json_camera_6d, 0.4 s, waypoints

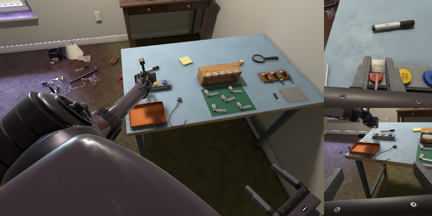R 304 215 522, -52 -53 67, 85 -42 33, 110. L -100 -180 1009, -13 -22 97, 99 -13 10, 21. Camera 818, 0 -59 -81
{"right": {"position": [0.304, 0.215, 0.522], "rotation": [-0.108, -0.741, -0.663, 0.848, -0.417, 0.327], "gripper": 0.110}, "left": {"position": [-0.100, -0.180, 1.009], "rotation": [-0.105, -0.966, -0.237, 0.987, -0.131, 0.097], "gripper": 0.021}}

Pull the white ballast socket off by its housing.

{"right": {"position": [0.304, 0.214, 0.521], "rotation": [-0.109, -0.740, -0.664, 0.848, -0.418, 0.326], "gripper": 0.110}, "left": {"position": [-0.088, -0.223, 0.901], "rotation": [0.067, -0.970, -0.234, 0.994, 0.085, -0.067], "gripper": 0.000}}
